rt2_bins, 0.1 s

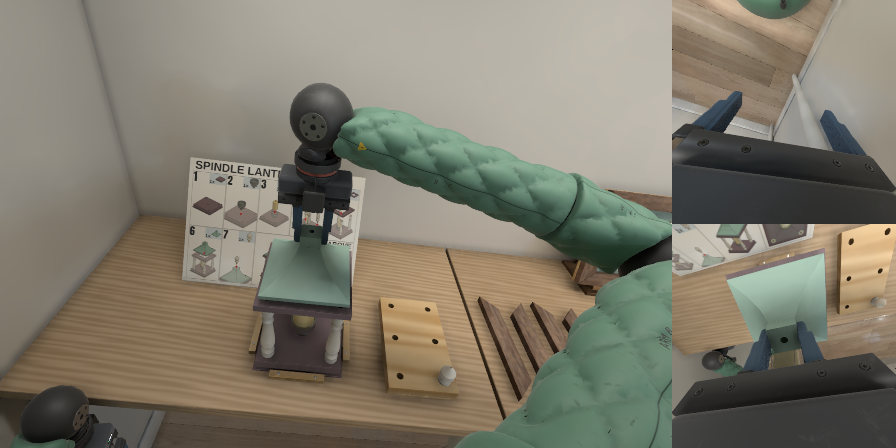R 577 -262 1150, 0 -1 -100, -16 -99 1, 36. L 429 151 677, 0 0 -100, 0 100 0, 110. Camera 108 -199 1528, 79 -17 -59, -13 -98 12

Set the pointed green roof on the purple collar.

0 128 128 125 128 128 128 255 128 128 128 128 128 128 0
